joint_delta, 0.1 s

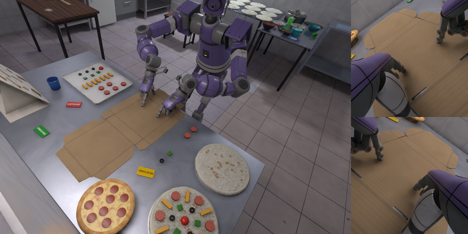R joints 100 31 -84 93 49 -63 59, 584 -34 14, -8 9 -99, 98 20 -6, 75, tips 15 -12 123, 14 112 121, 6 44 74, -10 41 66. L joints 82 38 -58 96 47 -69 39, 585 114 13, -8 -9 -99, -97 22 6, 75, tips 15 12 123, 16 -112 121, 6 -43 74, -10 -40 66. Torso joints 407. Base. Camera 1192 542 759, -59 -36 -72, -62 77 12

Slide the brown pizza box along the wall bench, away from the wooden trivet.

R490511498550494474525484t500500500i502486505m500500500r500499500 L479528501558497474530483t500500500i500515506m500500500r500500500 B500500500
